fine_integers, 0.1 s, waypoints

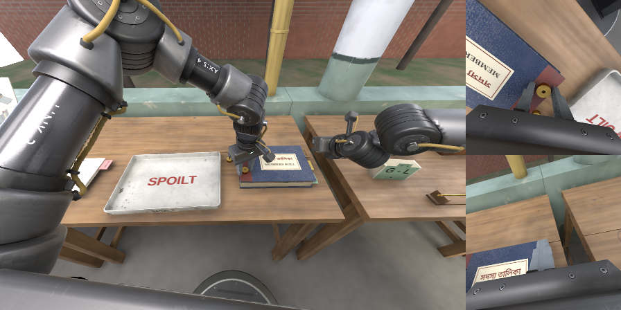R 601 -258 123, 81 10 -57, 13 -99 1, 0. L 488 0 62, 0 0 -100, -56 83 0, 34. Base. Head 6 46. Camera 130 8 502, 69 7 -72, 10 -99 0
60061,-25776,12348,-27305,-1798,-14276,0,48799,-29,6246,-9114,30058,-2,3427,0,0,0,1005,7991

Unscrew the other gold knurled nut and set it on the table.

60127,-25752,12333,-27328,-1773,-14283,0,48759,-24,6233,-4366,31091,4,27,2,0,-2,946,7997
